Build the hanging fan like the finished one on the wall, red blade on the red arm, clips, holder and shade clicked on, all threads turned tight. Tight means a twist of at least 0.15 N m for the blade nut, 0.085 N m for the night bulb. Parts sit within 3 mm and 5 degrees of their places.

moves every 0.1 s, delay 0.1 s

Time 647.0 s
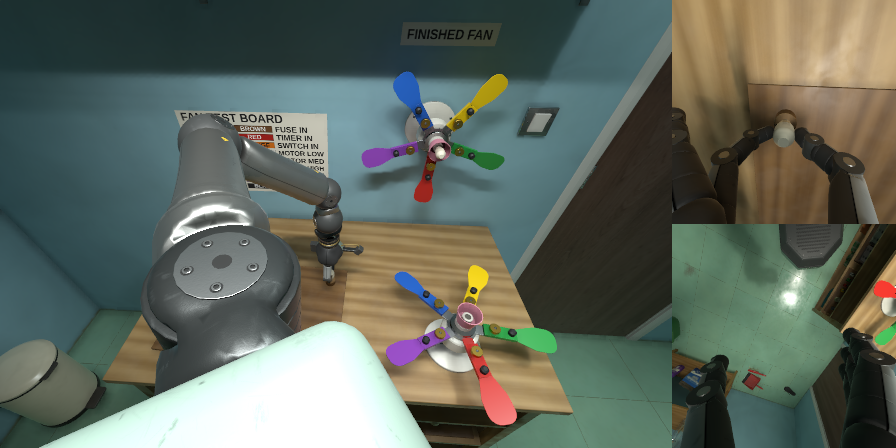C542 R631580221499600499457500590126t500425645i523574647m500574647r477574647e591496159 L493680395501600504483504402021t500521645i523398629m500482647r477398629e444556367 E564542

Lt500489496i500506505r500506505
Li500506505r500506505
L500496498i500507505r500507505
L500484498i500507505r500507504
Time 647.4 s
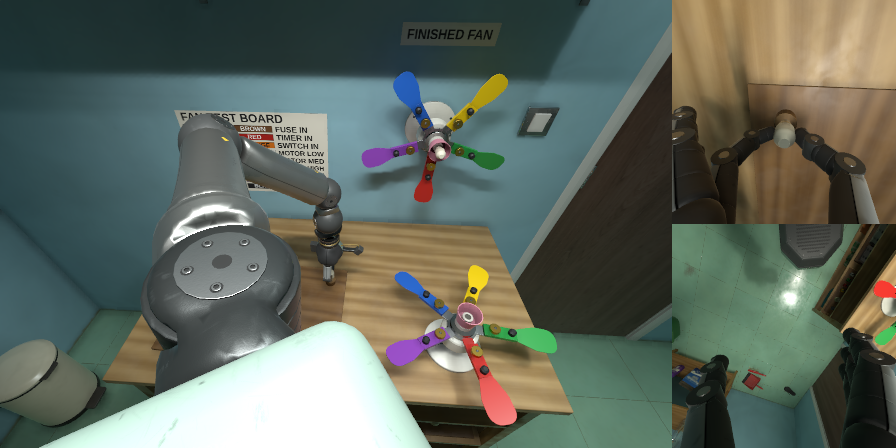C542 R631580221499600499457500590126t500425645i523574647m500574647r477574647e591496159 L493680395501600504483504402019t500520644i523405635m500483646r477404635e444556367 E564542

L502470497i500507504r500507504
L510456492500502500500i500507504r500507504
L520449486500505500500r500507504
L535452479500509500500i500506503r500506503
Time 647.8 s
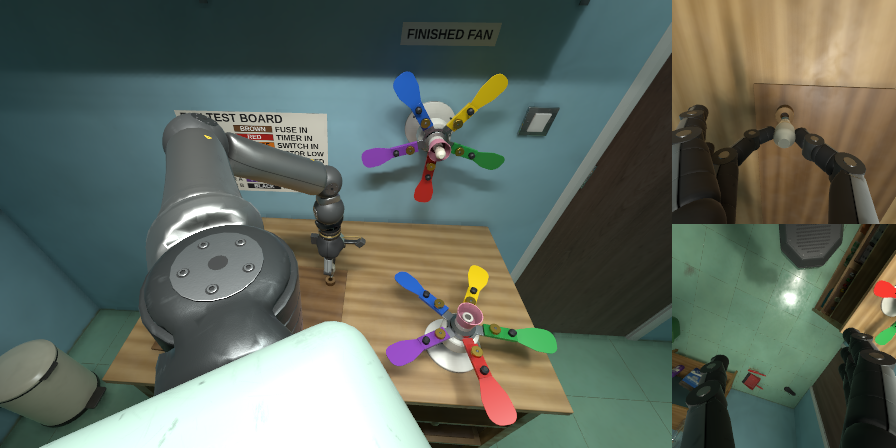C542 R631579221499600499457500590126t500425645i523574647m500574647r477574647e591496158 L495668394501600504481505402019t500520644i523413641m500483646r477413640e439555364 E564542

L546461473500512501500i500506503r500506503
L553466470500513501500r500505503
L554470469500514501500i500504502
L554474468500515500500
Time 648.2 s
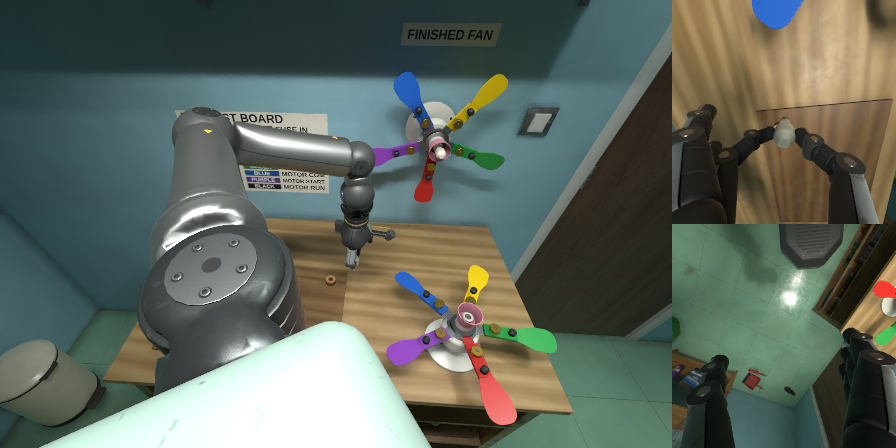C542 R632580221499600499457500590126t500425645i523574647m500574647r477574647e591496159 L514650384502600505466505406019t500520644i523419644m500483646r477420644e445553368 E564542

L555478466500515500500
Re501500503 L555483464500515500500e558490510
L557487463500516500500
L558491463500516500500e565486501
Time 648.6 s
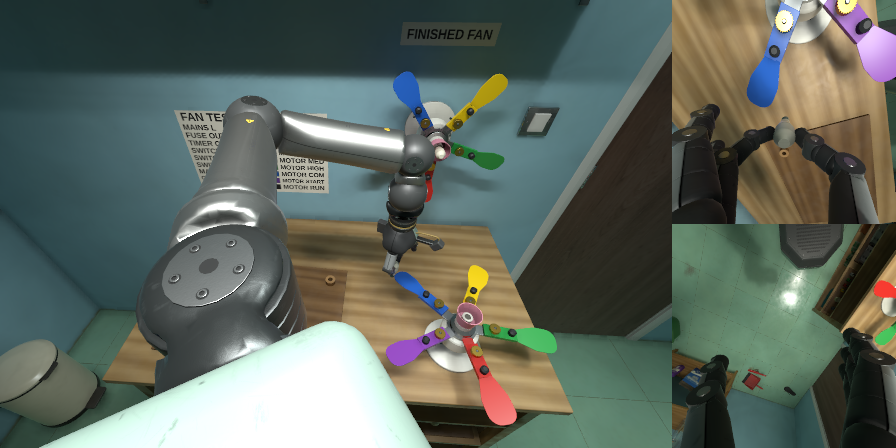C542 R631579221499600499457500590126t500425645i523574647m500574647r477574647e590496159 L537641370503600504446505416019t500520644i523421645m500483646r477422645e466550372 E564542

L557495463500515500500e565485496
L553497465500514500500
L548498467500512500500
L538500473500509499500
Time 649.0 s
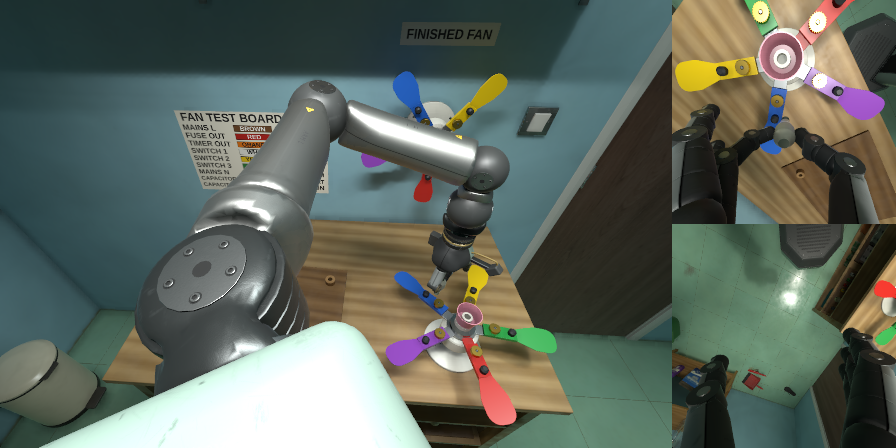C542 R631580221499600499457500590126t500425645i523574647m500574647r477574647e590496159 L562639354503600504428505431019t500520644i523422645m500483646r477422645e493544371 E564542

L529504479500507499500e537496487
L518508488500505499500e525492490
L509509494
L502506498500501500500
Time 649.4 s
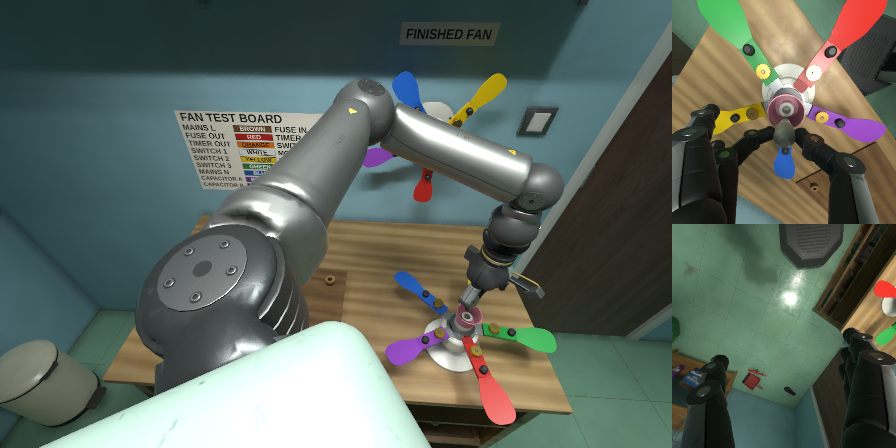C542 R631579221499600499457500590126t500425645i523574647m500574647r477574647e590496159 L575641345503600503421505439019t500520644i523422645m500483646r477422645e508542366 E564542

hold
L499500500
hold
hold
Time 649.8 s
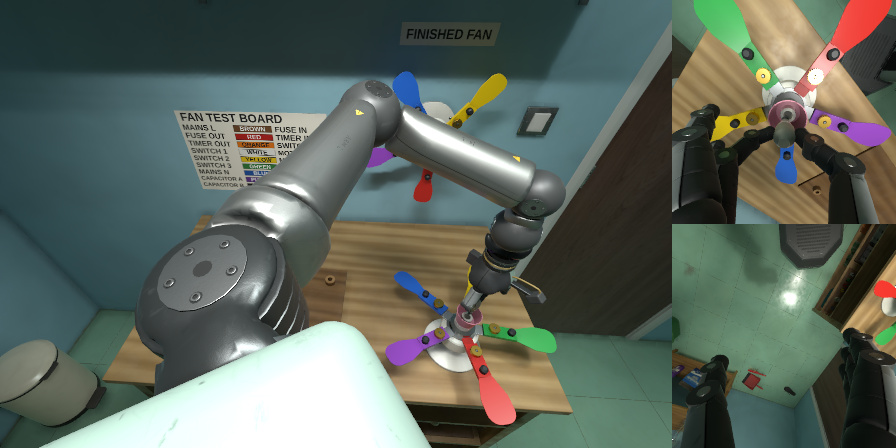C542 R631579221499600499457500590126t500425645i523574647m500574647r477574647e590496158 L576643344503600503420504440019t500520644i523422645m500483646r477422645e510543365 E564542

hold
L498499499
L498499500
L498499500
hold
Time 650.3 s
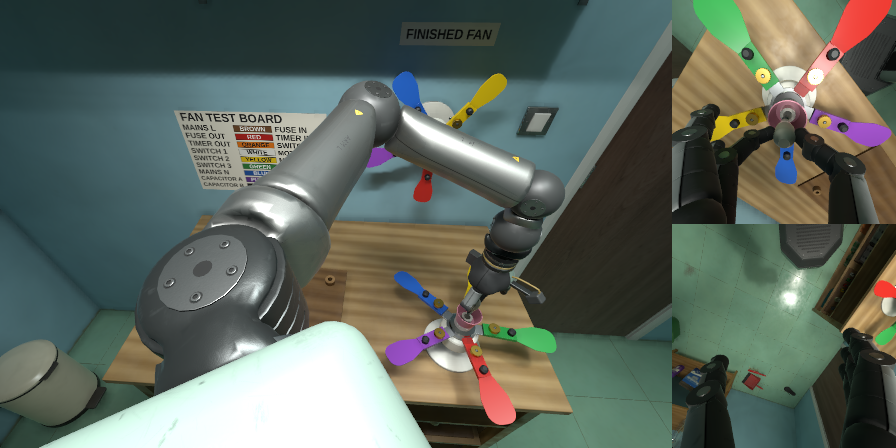C542 R631580221499600499457500590126t500425645i523574647m500574647r477574647e590496159 L576643344503600503420505440019t500520644i523422645m500483646r477422645e510543365 E564542

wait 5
L499500499
L498502499
L498503498
L498503498
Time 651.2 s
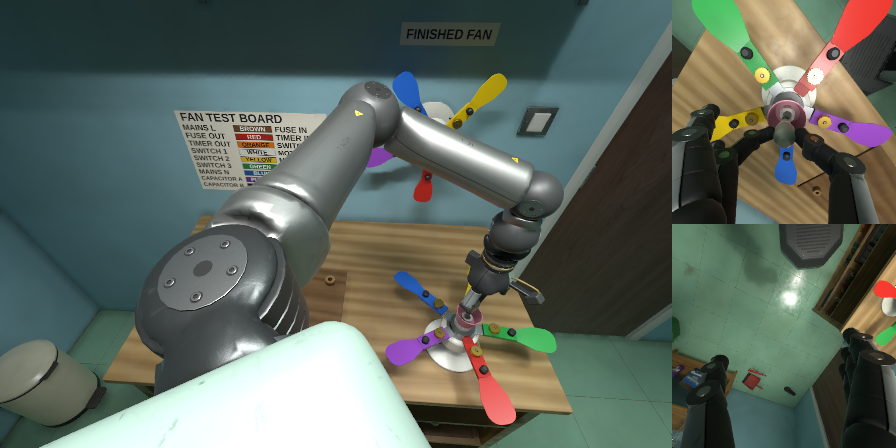C542 R631580221499600499457500590126t500425645i523574647m500574647r477574647e590496159 L576644344503600503420505440019t500520644i523422645m500483646r477422645e509543365 E564542

L498503498
L499503499
L499503499
L499502499
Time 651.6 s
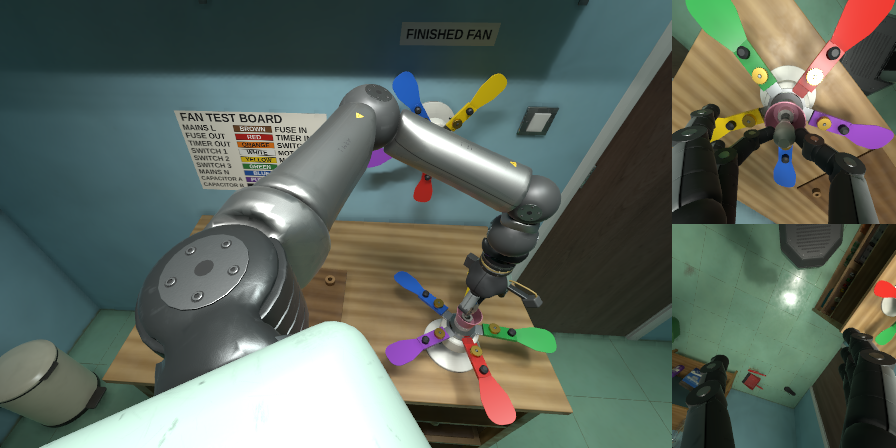C542 R631579221499600499457500590126t500425645i523574647m500574647r477574647e590496159 L576646344503600503420504440019t500520644i523422645m500483646r477422645e510544365 E564542

L499502499
L499503499
L499503499
L499503500
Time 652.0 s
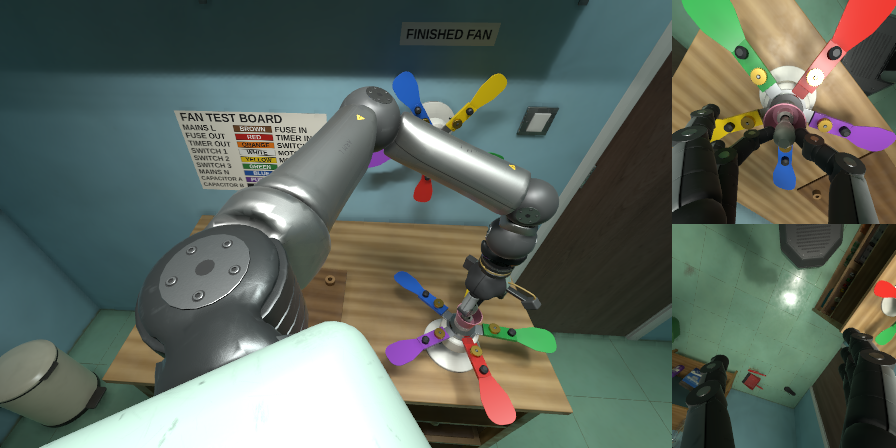C542 R631580221499600499457500590126t500425645i523574647m500574647r477574647e590496159 L575647344503600503420504440019t500520644i523422645m500483646r477422645e510545365 E564542

L499503500
L499503499
L499503499
L499499499
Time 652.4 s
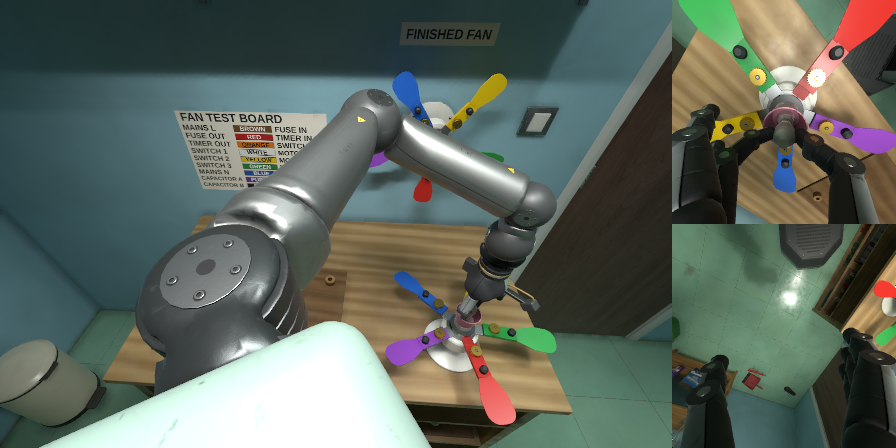C542 R631579221499600499457500590126t500425645i523574647m500574647r477574647e590496159 L576649344503600503420505440019t500519644i523422645m500483646r477422645e510546365 E564542

hold
hold
hold
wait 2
L499500500500523500500
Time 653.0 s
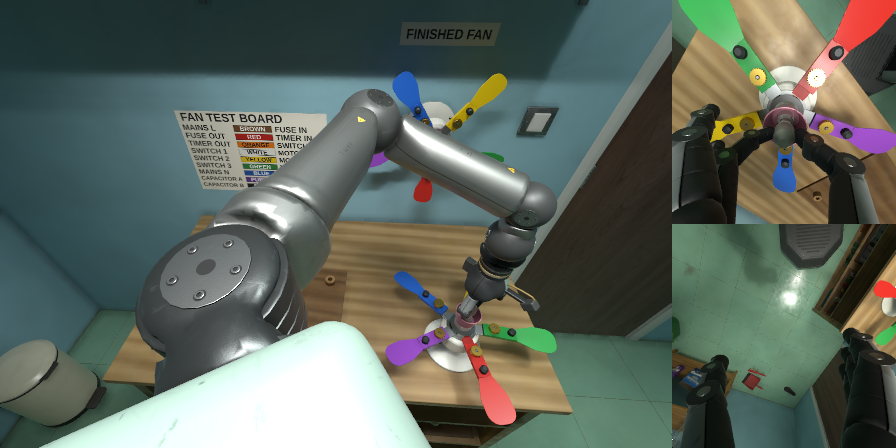C542 R631580221499600499457500590126t500425645i523574647m500574647r477574647e590496159 L576648344503600503420505440019t500519644i523422645m500483646r477422645e510546365 E564542

L499500499501547500500
L499500499501557500500e501492499
L499500499500557500500
L499500499500556501500
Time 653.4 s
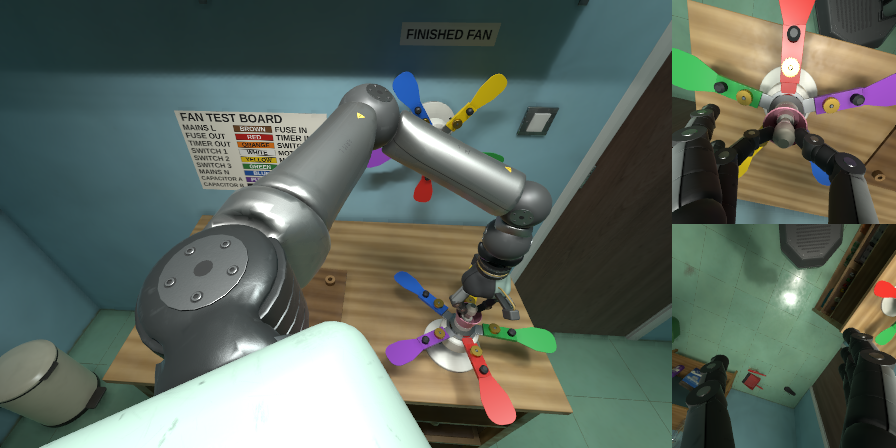C542 R631580221499600499457500590126t500425645i523574647m500574647r477574647e590496159 L576649344505600500400505502019t500519644i523422645m500483646r477422645e510544366 E564542

L498500499501557501500e505491497
L498500499501557500500
L498500499500557500500e506490496
L499500499500556500500e507496496
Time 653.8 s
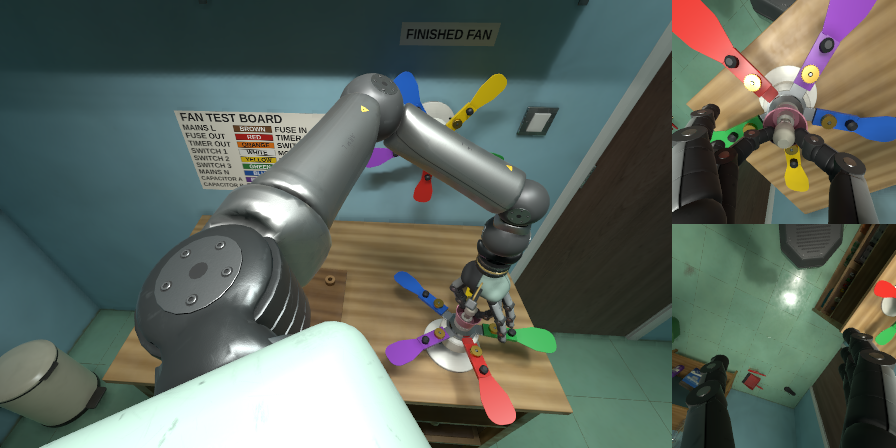C542 R631580221499600499457500590126t500425645i523574647m500574647r477574647e590496159 L575649343503600497436505577019t500519644i523422645m500483646r477422645e510540365 E564542

L499500499501557500500
L499500499501558501500e509501496
L499500499501557501500e508503497
L498500499500557500500
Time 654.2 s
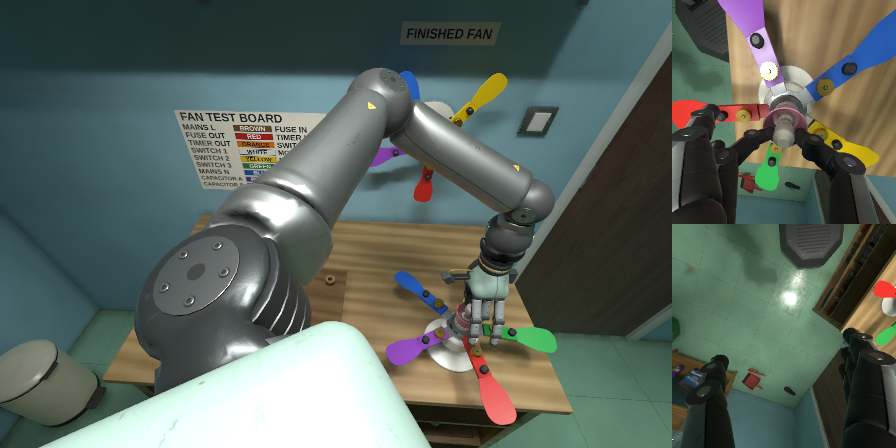C542 R631579221499600499457500590126t500425645i523574647m500574647r477574647e590496159 L575649343500600496515504599019t500519644i523422645m500483646r477422645e513538363 E564542

L498500499500558500500e508501496
L499500499501558501500
L499500499501557501500e509503496
L499500499501557500500
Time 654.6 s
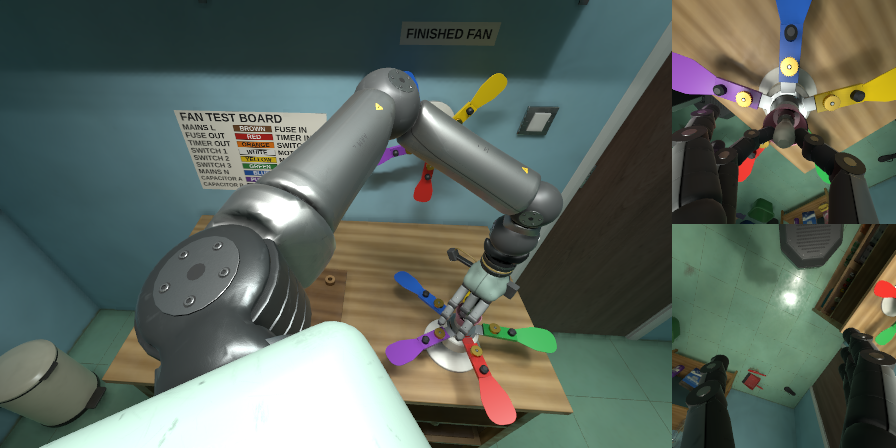C542 R631579221499600499457500590126t500425645i523574647m500574647r477574647e590496158 L575649343496600497584505553019t500519644i523422645m500483646r477422645e515538362 E564542

L498500499500557500500e506502497
L498500499500557500500
L498500499501556500500e504502498
L499500499501557500500
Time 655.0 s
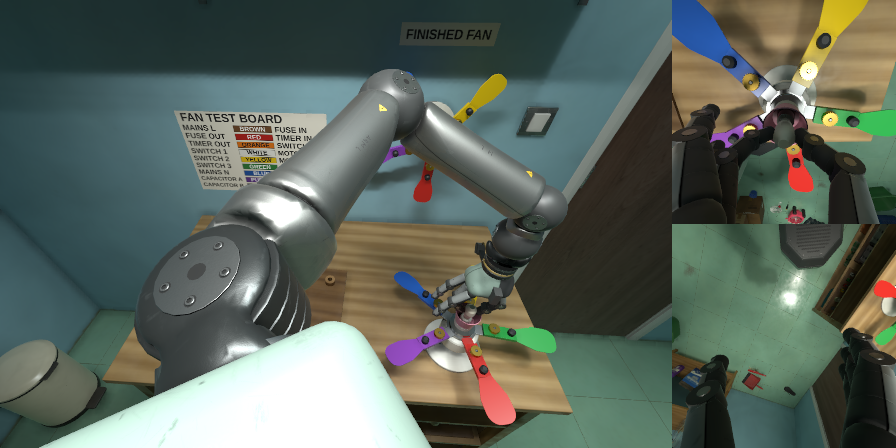C542 R631580221499600499457500590126t500425645i523574647m500574647r477574647e590496158 L575649343496600501595504471019t500519644i523422645m500483646r477422645e517538361 E564542

L499500499500556501500e503499498
L499500499501557501500e501503500
L499500499501556500500
L499500499500557500500
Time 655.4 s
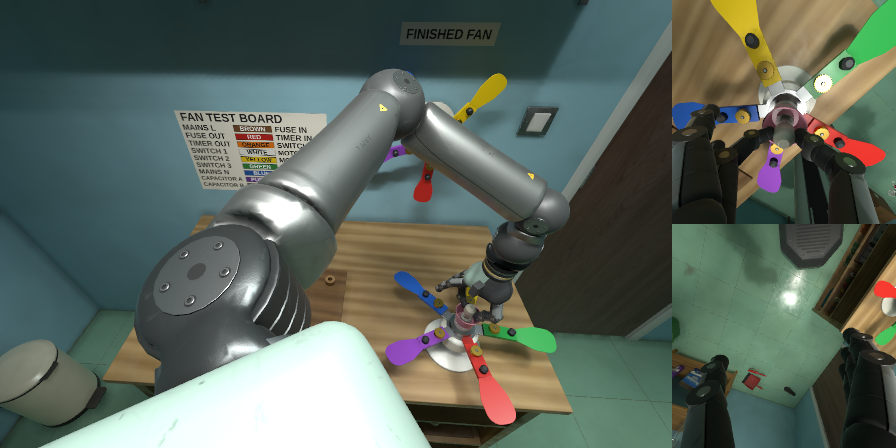C542 R631580221499600499457500590126t500425645i523574647m500574647r477574647e590496159 L575649343498600505541505409019t500519644i523422645m500483646r477422645e517538361 E564542

L499500499500553500500
L499500499500533500500
L499500499500512500500
hold
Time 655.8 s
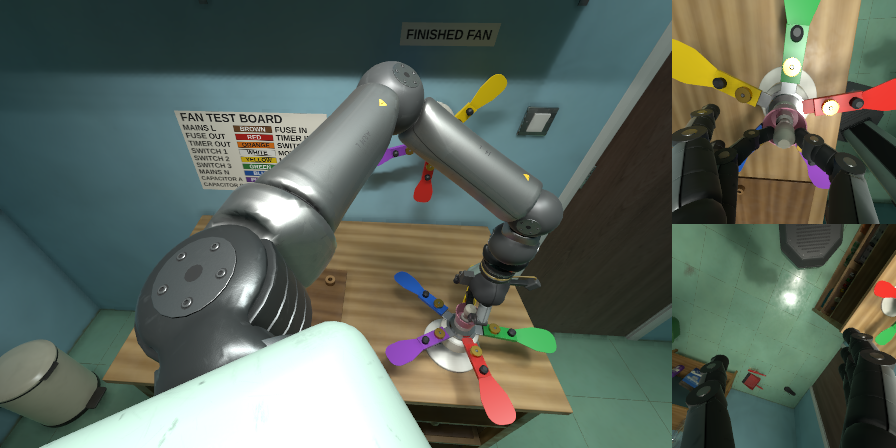C542 R631580221499600499457500590126t500425645i523574647m500574647r477574647e590496159 L575649343501600505481505402019t500519644i523422645m500483646r477422645e516535361 E564542

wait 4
Lt500495499m500508498
L499500499500499500500t500499500m500501500
Lt500501500m500499500
L499500499500499500500
Lt500501500m500500499
L499499500500495500500t500502500m500500499
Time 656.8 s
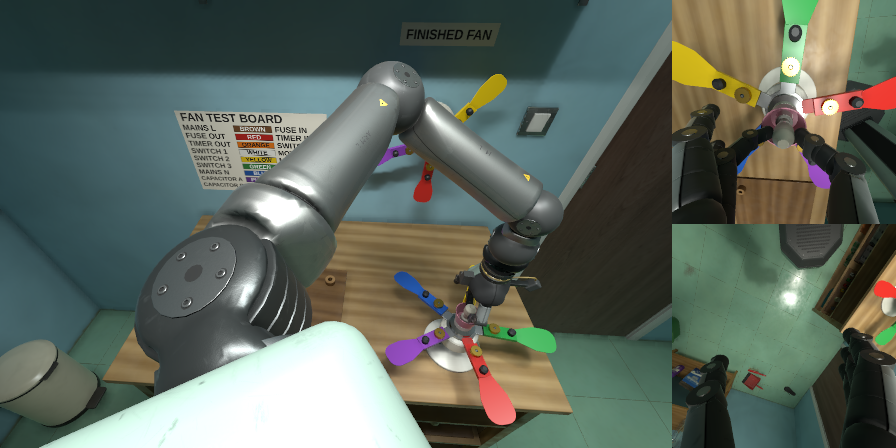C542 R631580221499600499457500590126t500425645i523574647m500574647r477574647e590496159 L575649343501600505481505402022t500520645i523422645m500481647r477422645e516535361 E564542

L499499500499476500500t500506500i500498499m500495500r500498499
L499499500499456500500t500507500i500487493m500493500r500487493
L499499500500446499500t500505500i500484490r500484491e503509500
L499499500500444499500i500483489m500497500r500485491
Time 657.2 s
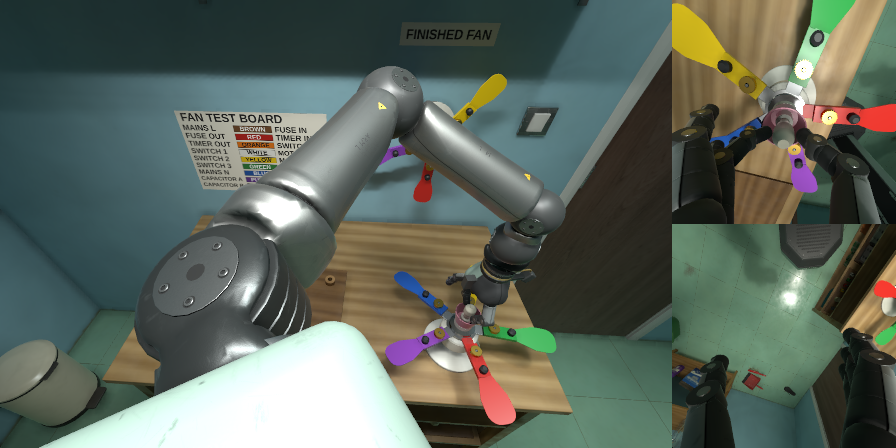C542 R631580221499600499457500590126t500425645i523574647m500574647r477574647e590496159 L575649343499600504517504401029t500524645i523419644m500477646r477419644e516538361 E564542

L499499500500443499500i500487491r500488492
L499499499500443500500i500491493r500491493
L499499500500442500500i500494495r500494494
L499499500499443499500e499509501
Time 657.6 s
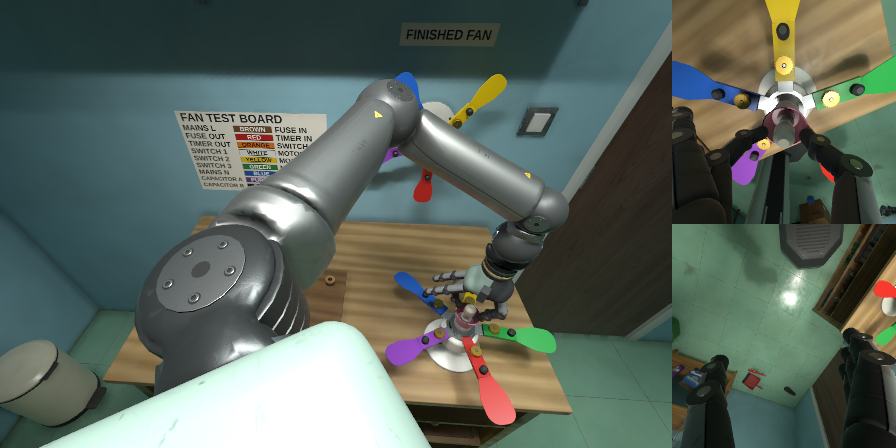C542 R631580221499600499457500590126t500425645i523574647m500574647r477574647e590496159 L575649343496600502585505447035t500527645i523401632m500474646r477402633e516542362 E564542

L499500500499443499500r500497497
L500499500500443499500
L499499499500443500500
L499499500500442500500e496508503
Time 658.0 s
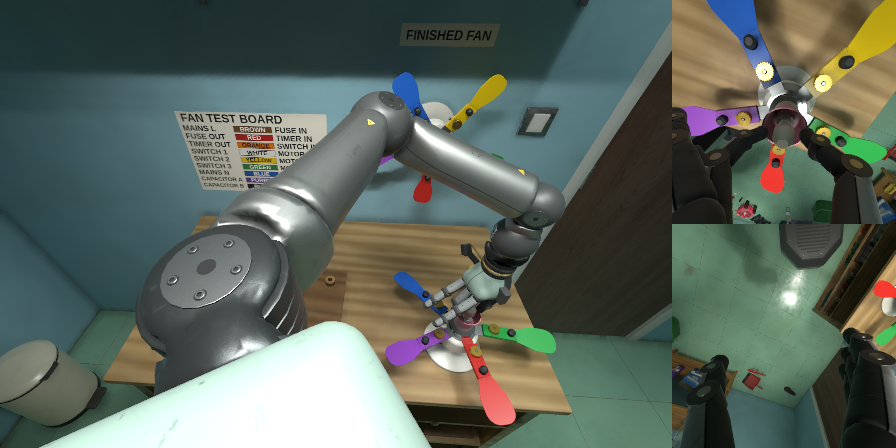C542 R631580221499600499457500590126t500425645i523574647m500574647r477574647e590496158 L575650344496600498596504529035t500527645i523398630m500474646r477402633e514547364 E564542

L499499500500443500500e498500501
L499499499499444499500
Re501500502 L499499499499444499500e494505503
L498500500499443500500
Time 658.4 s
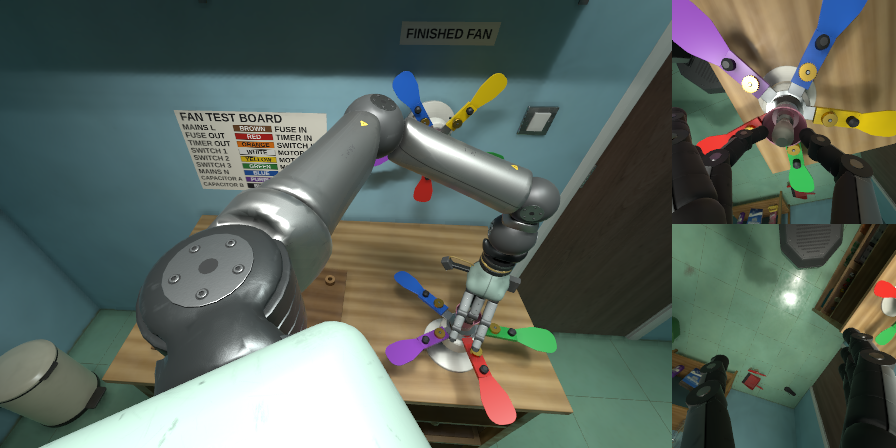C542 R631579221499600499457500590126t500425645i523574647m500574647r477574647e590496159 L575649344499600496540504592035t500527645i523398629m500474646r477401632e511548365 E564542

L499499500500443500500
L499499500500442500500
L499499499500443500500e498508501
L499499499499443499500
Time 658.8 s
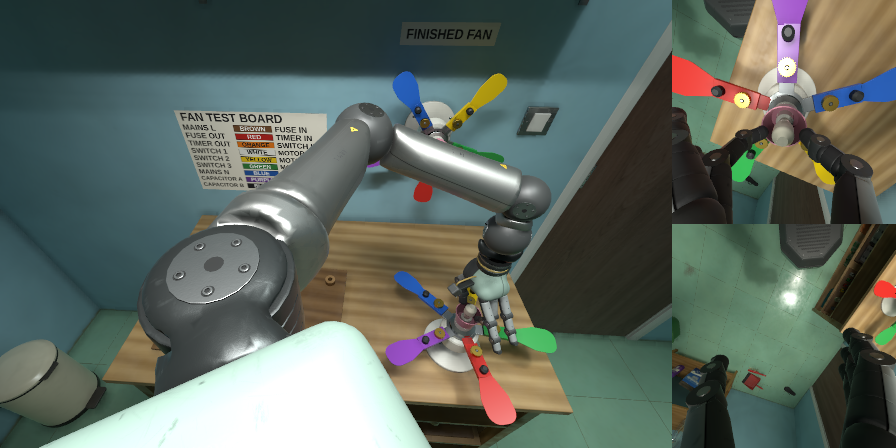C542 R631579221499600499457500590126t500425645i523574647m500574647r477574647e590496159 L575649344502600496456504590035t500527645i523398629m500474646r477401632e508552366 E564542

L499499500500443499500e500498500
L499499500500443500500
L500498500499443499500e505502499
L499500500499442499500r500496496e504498499
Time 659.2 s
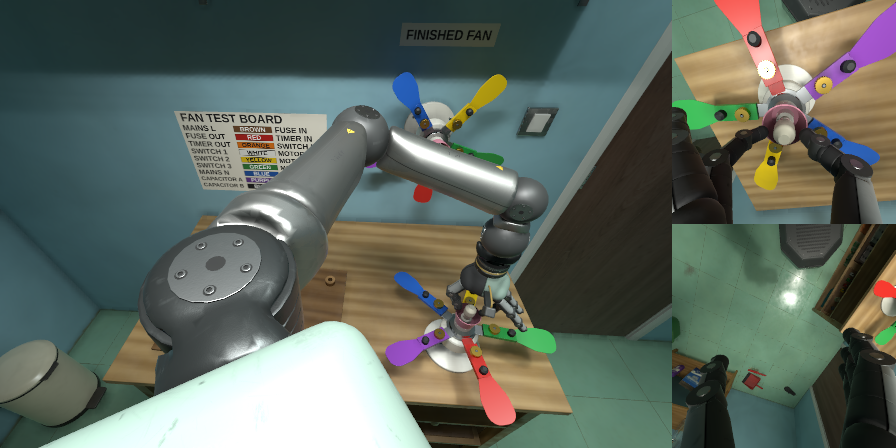C542 R631580221499600499457500590126t500425645i523574647m500574647r477574647e590496158 L576649344504600499404504526035t500527645i523398629m500474646r477401632e507553367 E564542

L499499500500443500500
L499498500500447500500e507502498
Re501501503 L498499500500466499500
hold
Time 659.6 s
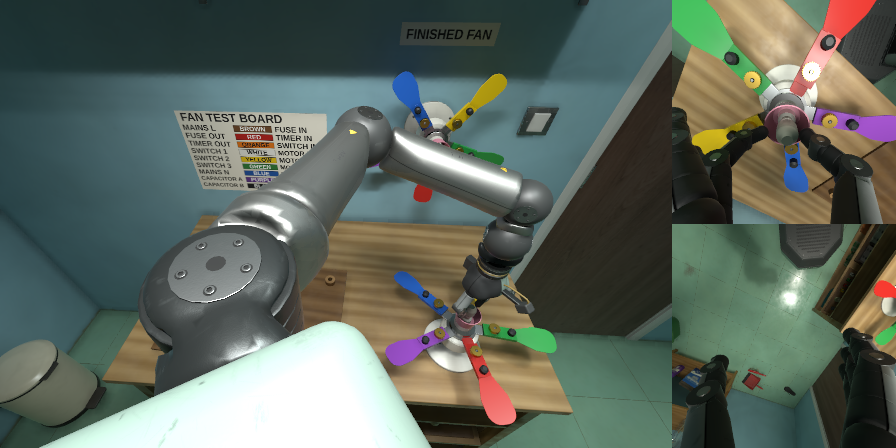C542 R631579221499600499457500590126t500425645i523574647m500574647r477574647e590495159 L575648345503600503417504445035t500527645i523398629m500474646r477401632e508552366 E564542

L500499499500498500500
hold
hold
hold
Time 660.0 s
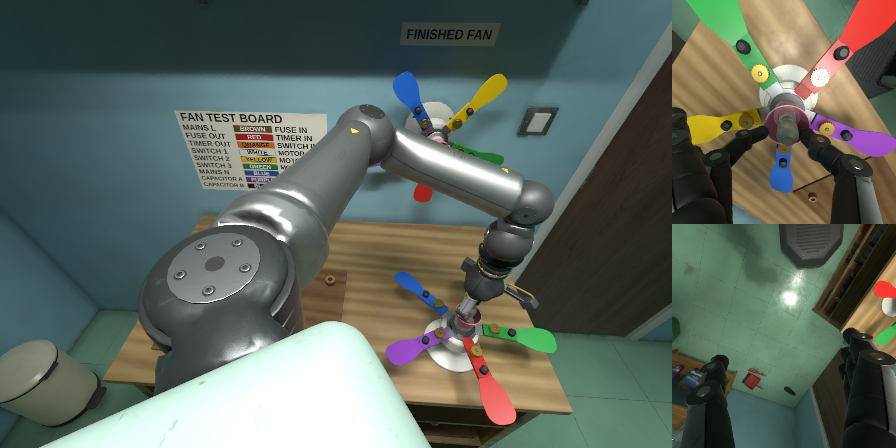C542 R631580221499600499457500590126t500425645i523574647m500574647r477574647e590496159 L575649345503600503423505436035t500527645i523398629m500474646r477401632e509552366 E564542

hold
hold
L498498499500501500500t500497500m500503500r500496497
Lt500494500m500506500
L499499499500501500500t500490500m500510500
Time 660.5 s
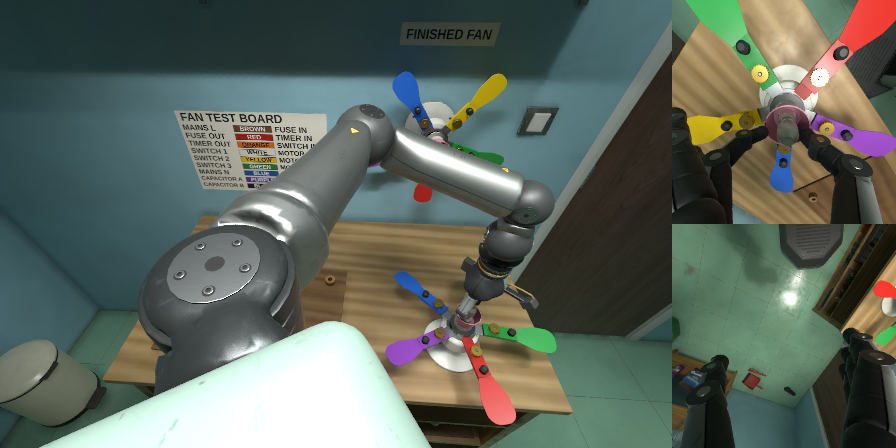C542 R631580221499600499457500590126t500425645i523574647m500574647r477574647e590496159 L575649345503600503423505437035t500527645i523398629m500475646r477401632e508552366 E564542

L499499499m500508500
Lt500498499i500501501m500503499r500501500
Lt500497498i500505504m500506497r500504503
Lt500493496i500506505m500512494r500506505
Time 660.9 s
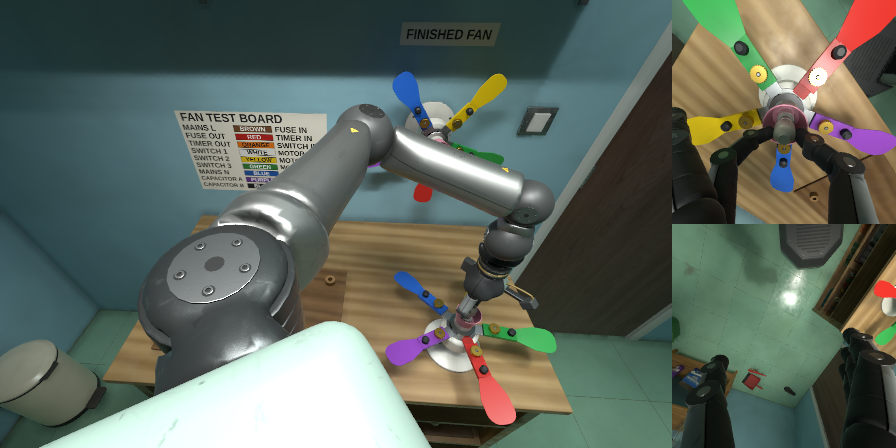C542 R631580221499600499457500590126t500425645i523574647m500574647r477574647e590496159 L575649344503600503422504437021t500520645i523398629m500482647r477398630e508552366 E564542

Lt500493497i500506505r500506505
Lt500490497i500506505m500513496r500506505
Li500506505r500506505
L499498499500504500500i500507505r500507505
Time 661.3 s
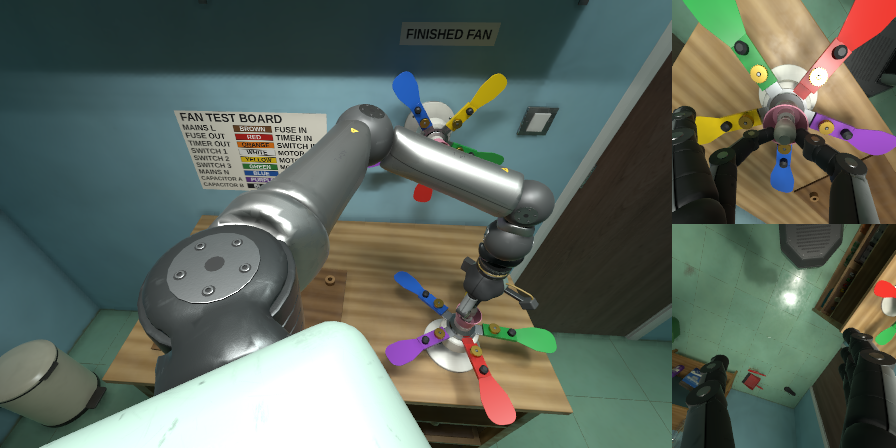C542 R631580221499600499457500590126t500425645i523574647m500574647r477574647e590496158 L575649344503600503422504437019t500520644i523404635m500484645r477404635e508552366 E564542

L499499499500524500500i500507504r500507504
L499500499500545500500i500504503m500514495r500505504
L499499499500554500500i500505503r500506503
L499499499501556500500i500506503r500507504
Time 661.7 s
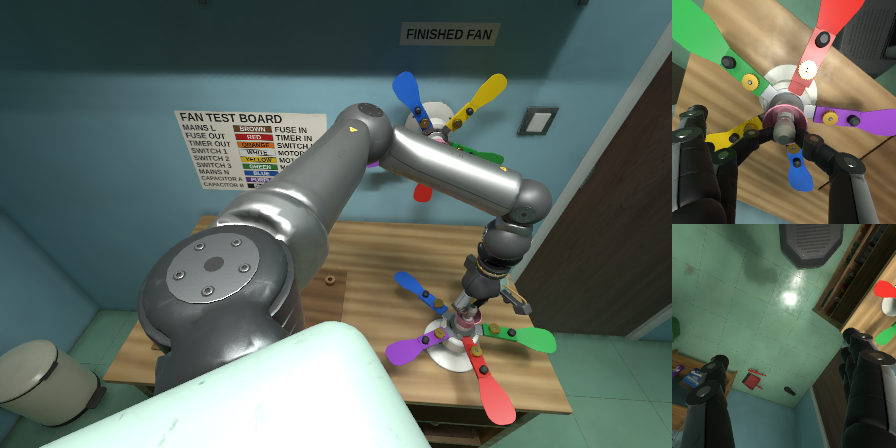C542 R631580221499600499457500590126t500425645i523574647m500574647r477574647e590496159 L575649344504600502405504468018t500519644i523412640m500483646r477412640e507551367 E564542

L499500499501558500500i500502501r500504502e502493500
L499499499500557500500i500502501r500504502
L499499499500556500500i500503501r500503501
L499500499501557500500e507491497
